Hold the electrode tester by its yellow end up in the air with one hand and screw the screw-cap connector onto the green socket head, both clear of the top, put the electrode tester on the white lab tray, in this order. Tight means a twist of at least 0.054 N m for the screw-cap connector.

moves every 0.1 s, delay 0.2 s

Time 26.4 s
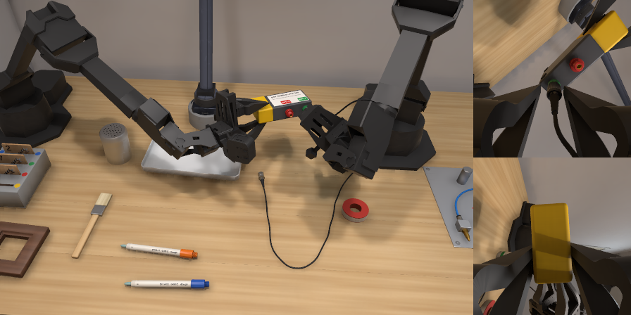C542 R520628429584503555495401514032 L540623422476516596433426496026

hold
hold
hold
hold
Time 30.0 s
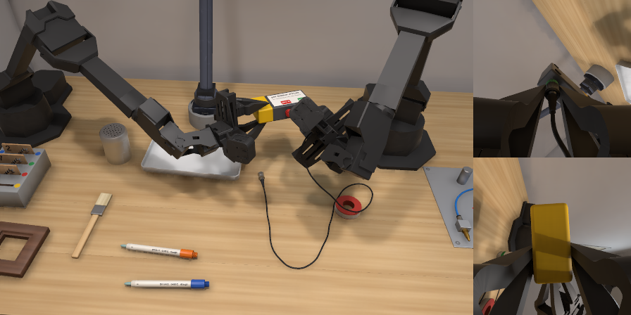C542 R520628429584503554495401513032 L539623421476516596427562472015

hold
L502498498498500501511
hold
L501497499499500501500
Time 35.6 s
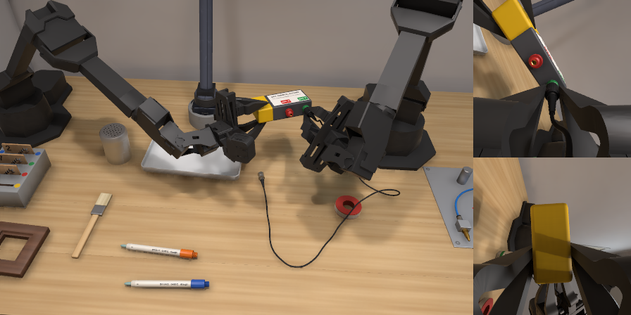C542 R520628429584503554495401514032 L539623421477516596567432528015

L500498499482512569500
L500498499482512569500
L500497499482512569500
L500497500482512569500
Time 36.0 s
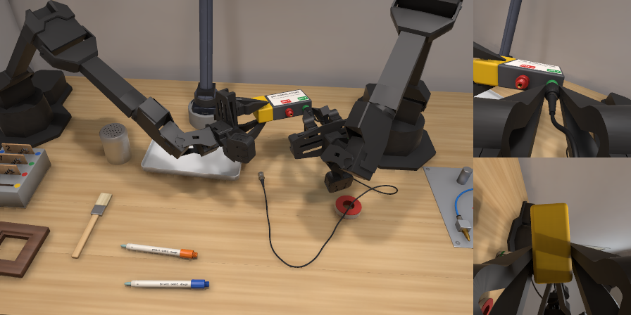C542 R520628429584503554495401514032 L539623421477516596597499524015

L501497500482512569500
L501497500482512570500
L501497499482512570500
L501498499482512569500
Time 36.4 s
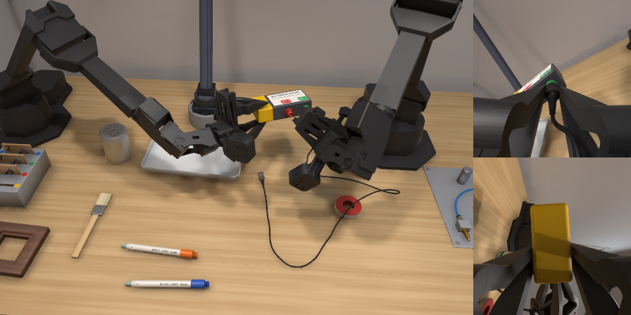C542 R520628429584503554495401514032 L539623421477516596567574504015

L501497499482512569500
L501497499482512569500
L501497499482512569500
L501498499483511566500
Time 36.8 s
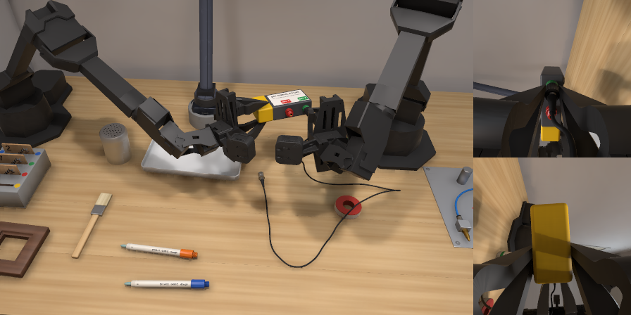C542 R520628429584503554495401513032 L539623421477516596490598482015

L501498499487508547500
hold
hold
hold
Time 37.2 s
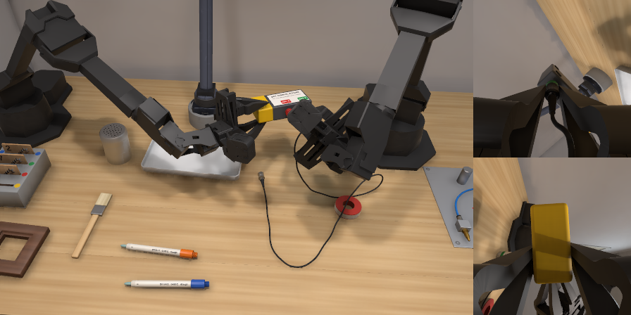C542 R520628429584503554495401513032 L539623421477516596428563472015

hold
hold
hold
L500498499498500502511
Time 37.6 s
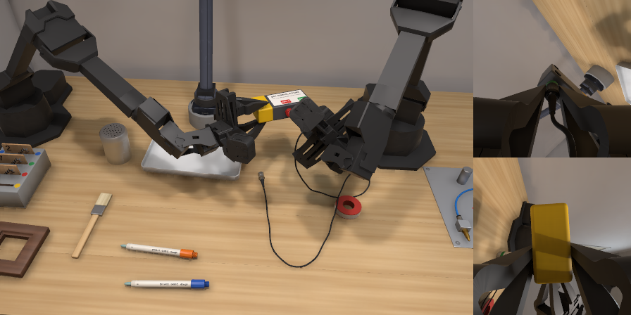C542 R520628429584503554495401513032 L539623421477516596427563472015

hold
L500497499
L500497499499500501500
L500497499502498489500
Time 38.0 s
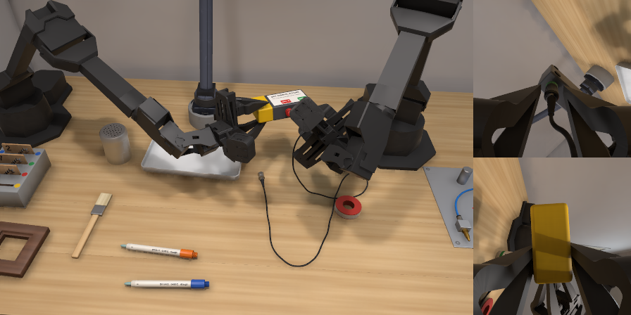C542 R520628429584503554494401514032 L539623421477516596427562472026

L500497499507494467500
L500496499512491446500
L500497499515489436500
L499497499515488434500
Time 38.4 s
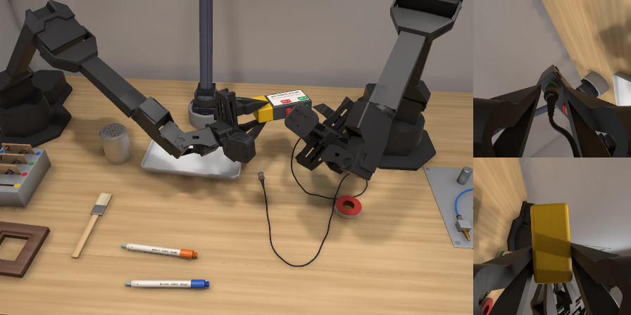C542 R520628429584503554494401514032 L539623421477516596453584475026

L499497500515488433500
L499497500516488433500
L499497499516488433500
L499497499516488433500
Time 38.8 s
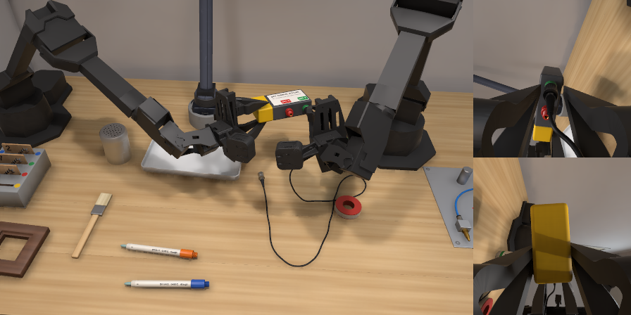C542 R520628429584503554494401514032 L539623421477516596534594492026

L499497499516488433500
L499496499516488433500
L499496499516488433500
L499496499516488433500
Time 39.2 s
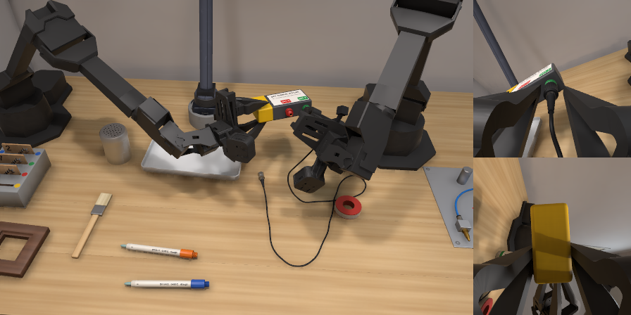C542 R520628429584503554494401514032 L539623421477516596591538515026

L500497499516488433500
L500497499516488433500
L500497499516488433500
L500497499516488433500
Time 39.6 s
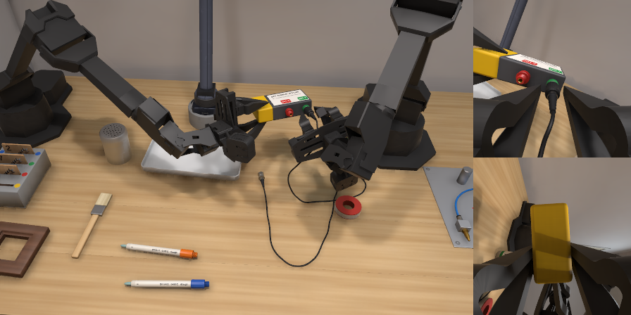C542 R520628429584503554494401514032 L539623421477516596585456528026

L500497499516488433500
L500497499516488433500
L500497499516488433500
L500497498516488432500
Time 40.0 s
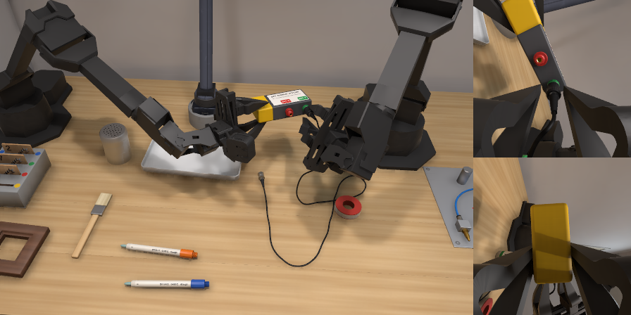C542 R520628429584503554494401514032 L539623421477516596530407523026

L500497499516488432500
L500497499513490445500
L500497499508494467500
hold
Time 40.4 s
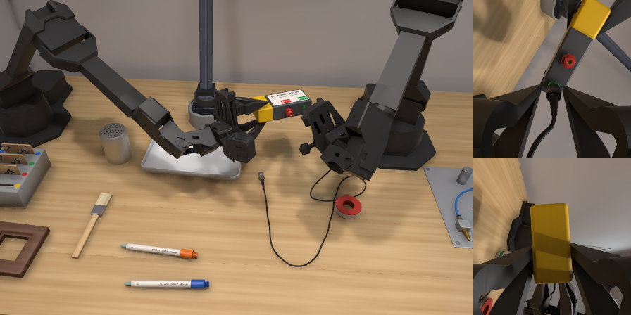C542 R520628429584503554494401514032 L539623421477516596450414502026

hold
hold
L501494501499500501485
L501492503
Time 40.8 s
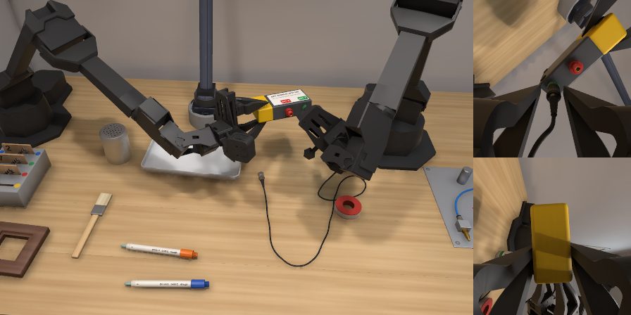C542 R520628429584503554494401514032 L539623421477516596434425497026

hold
L502492503498502505500
L502492503493505525494
L502492502488509548500
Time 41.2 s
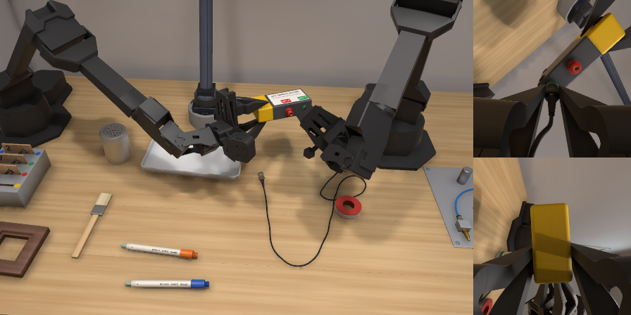C542 R520628429584503555494401514032 L539622421477516596434425496015

L502493502484511564500
L502493502483512570500
L502493502482512571500
L502493502482512572500
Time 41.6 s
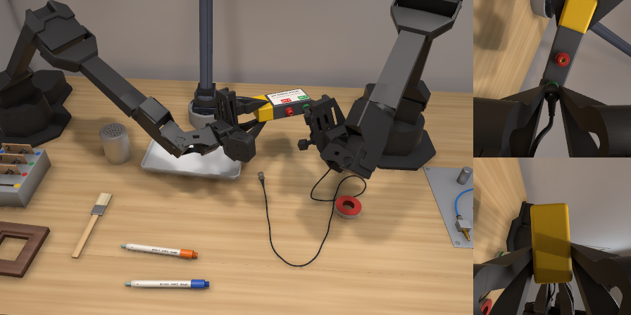C542 R520628430584503555494401514032 L539622421477516596482402512015

L502493502482513571500
L502494502482513571500
L501494502482513571500
L501494502482513572500
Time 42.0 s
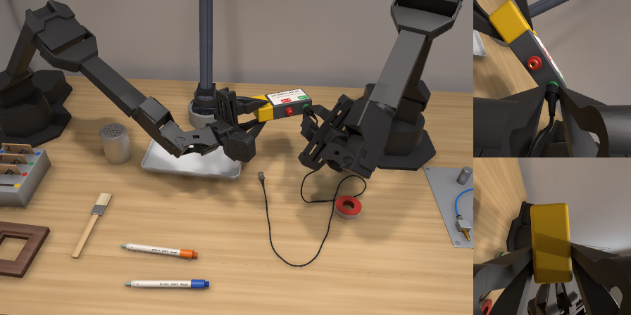C542 R520628430584503555494401514032 L539622422477516596570434528015

L501494502482513572500
L501494502482513571500
L501494502482512571500
L501494502482512571500
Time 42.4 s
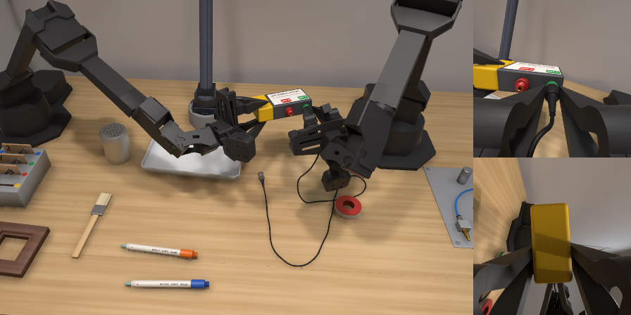C542 R520628430584503555494401513032 L539622422477516596597515520015

L500493502482512572500
L500493502482512572500
L500493502482512572500
L500494502482512572500
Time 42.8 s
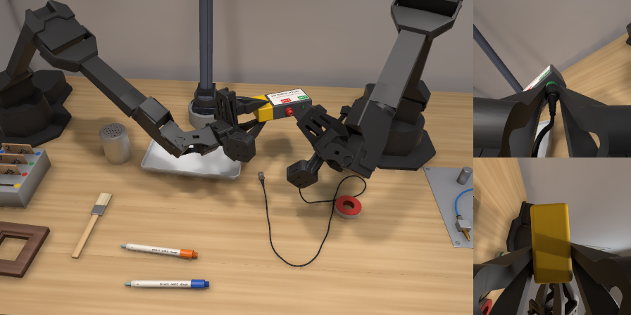C542 R520628430584503555494401514032 L539622422477516596562579502015

L500494502482512572500
L500494501482512573500
L500494501482512573500
L500495501483512569500
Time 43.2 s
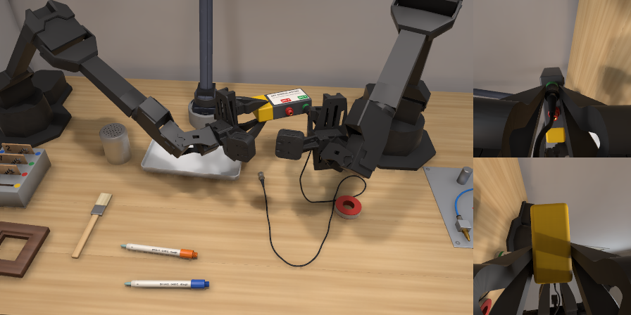C542 R520628430584503555494401514032 L539622422477516596481596480015

L500495501487508549500
L500495501492504527500
hold
L500494501498501506504
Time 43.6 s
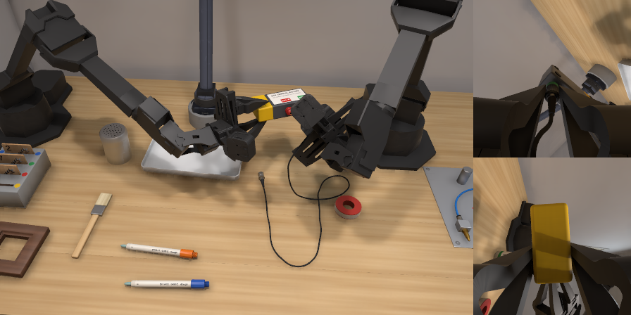C542 R520628430584502555494401514032 L539622422477516596423558472015

hold
hold
L500494501498501504530
hold
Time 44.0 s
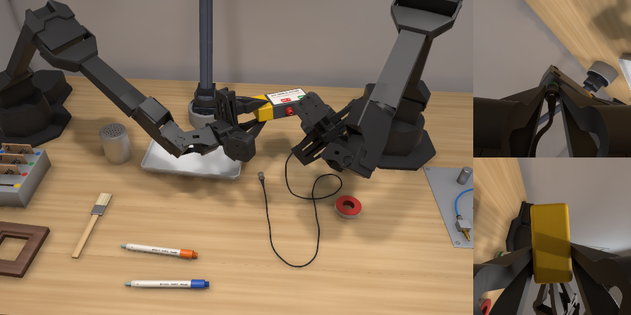C542 R520627430584502555494401514032 L539622422477516596421555472015

hold
hold
hold
hold
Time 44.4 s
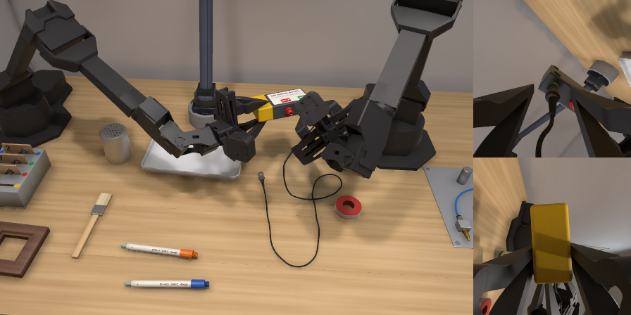C542 R520627429584502555494401514032 L539622422477516596420554472045

L500495498498500502500
L503494484496500500500
L506493467493500497500
L510491452491500497500
R497478499499501497500 L512490446489499497500
R484483503501507504500 L512485451487500498500
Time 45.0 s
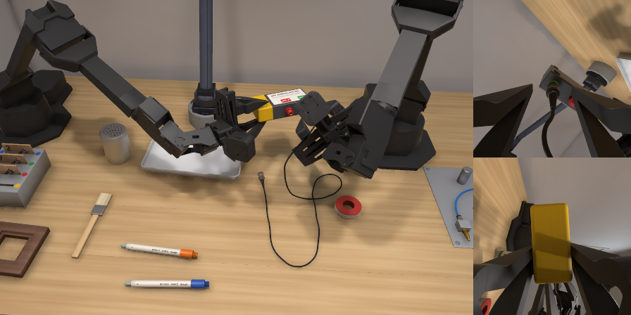C542 R520627429584502555494401514032 L540621418478519596421554471045

R467489507503513513500 L510481458483500498500
R453490510504518519500 L507479466480500498500
R445493512505519521500 L506478472478499498500
R441498514505520522500 L506476475477499497500
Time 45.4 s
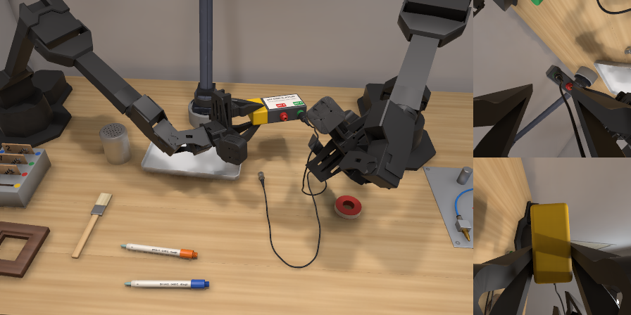C542 R514631430587511548507401511032 L544618401479534592423553463045

R440502515505520523500 L506475478477499498500
R446504513504518520500 L505480484482499499500
R455508511503514517500 L503485490
R472518508502509510500
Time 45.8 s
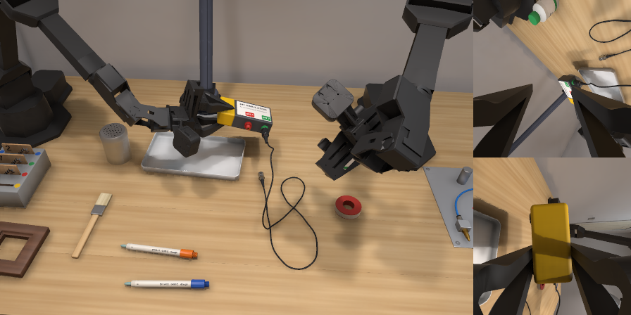C542 R495636434589535529537407498032 L546613394481553583426547452045

R487525505501504505500 L501490498495500501500
R497518504
L500491499
hold
